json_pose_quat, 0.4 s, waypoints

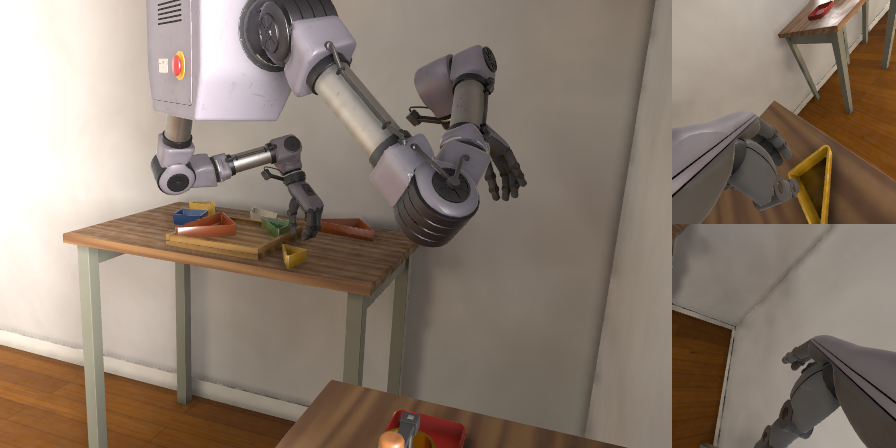R 391 -297 302, -4 -24 -97, 100 2 -5, 96, tips 15 -12 123, 26 105 124, 5 106 125, -16 106 122, -40 102 103. L 371 315 85, -5 14 -99, -33 93 15, 27, tips 15 -26 124, 22 -68 125, 5 -67 125, -11 -40 66, -27 -37 59. Base. Camera -429 -1041 489, 54 81 -23, 83 -55 5
{"right": {"position": [0.391, -0.297, 0.302], "rotation": [0.069, 0.692, 0.712, -0.100], "gripper": 0.096, "thumb": [0.015, -0.012, 0.123], "index": [0.026, 0.105, 0.124], "middle": [0.005, 0.106, 0.125], "ring": [-0.016, 0.106, 0.122], "little": [-0.040, 0.102, 0.103]}, "left": {"position": [0.371, 0.315, 0.085], "rotation": [0.013, 0.171, -0.982, -0.073], "gripper": 0.027, "thumb": [0.015, -0.026, 0.124], "index": [0.022, -0.068, 0.125], "middle": [0.005, -0.067, 0.125], "ring": [-0.011, -0.040, 0.066], "little": [-0.027, -0.037, 0.059]}, "base": [0.000, 0.000, 0.000]}

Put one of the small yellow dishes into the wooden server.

{"right": {"rotation": [0.069, 0.692, 0.712, -0.099]}, "left": {"position": [0.366, 0.300, 0.075], "rotation": [0.012, 0.167, -0.984, -0.067], "ring": [-0.012, -0.041, 0.065], "little": [-0.027, -0.038, 0.059]}}
